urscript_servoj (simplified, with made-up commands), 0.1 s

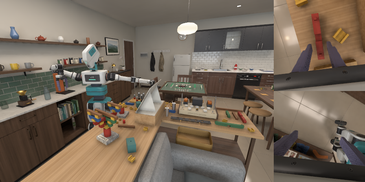R joints 141 57 -116 113 -59 97 142, 370 -270 285, 0 0 -100, -100 0 0, 128. L joints 119 117 -108 58 -107 78 9, 115 838 35, 8 19 -98, 91 -41 0, 44. Torso joints 404. Base. Camera 1797 740 660, -96 -9 -28, -8 100 -3
right: servoj([2.4635, 0.9956, -2.0248, 1.9677, -1.0283, 1.6949, 2.4721])
right: rq_move(0)
left: servoj([2.0712, 2.0389, -1.8885, 1.0107, -1.8626, 1.3597, 0.1644])
left: rq_move(167)
set_torso([0.404])
set_base([0.000, 0.000, 0.0000])

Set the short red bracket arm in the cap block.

left: servoj([2.0731, 2.0383, -1.8948, 1.0083, -1.8601, 1.3542, 0.1631])
